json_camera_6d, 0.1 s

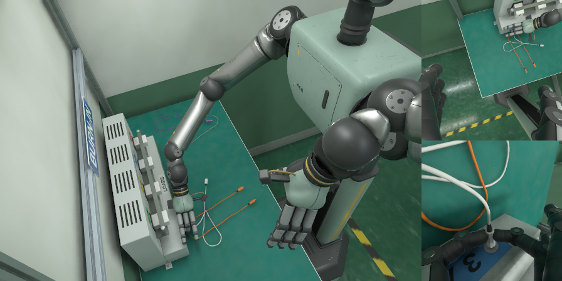R -87 345 1119, 16 98 13, 18 10 -98, 4, tips 0 -14 128, 23 78 145, 0 8 130, -23 78 145. L 142 138 605, -27 57 78, 2 -80 60, 126, tips 0 76 145, 23 -74 147, 0 -74 147, -23 -74 147. Base. Camera 1110, -10 -64 -76
{"right": {"position": [-0.087, 0.345, 1.119], "rotation": [0.970, -0.185, 0.157, 0.178, 0.101, -0.979], "gripper": 0.004, "thumb": [0.000, -0.014, 0.128], "index": [0.023, 0.078, 0.145], "middle": [0.000, 0.008, 0.130], "ring": [-0.023, 0.078, 0.145]}, "left": {"position": [0.142, 0.138, 0.605], "rotation": [-0.964, -0.176, -0.201, 0.022, -0.802, 0.598], "gripper": 0.126, "thumb": [0.000, 0.076, 0.145], "index": [0.023, -0.074, 0.147], "middle": [0.000, -0.074, 0.147], "ring": [-0.023, -0.074, 0.147]}, "base": [0.000, 0.000, 0.000]}

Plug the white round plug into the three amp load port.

{"right": {"position": [-0.096, 0.346, 1.117], "rotation": [0.970, -0.179, 0.163, 0.183, 0.100, -0.978], "gripper": 0.000, "thumb": [0.000, 0.002, 0.118], "index": [0.023, 0.078, 0.146], "middle": [0.000, -0.017, 0.110], "ring": [-0.023, 0.078, 0.145]}, "left": {"position": [0.141, 0.138, 0.605], "rotation": [-0.964, -0.176, -0.200, 0.022, -0.801, 0.598], "gripper": 0.126, "thumb": [0.000, 0.076, 0.145], "index": [0.023, -0.074, 0.147], "middle": [0.000, -0.074, 0.147], "ring": [-0.023, -0.074, 0.147]}, "base": [0.000, 0.000, 0.000]}
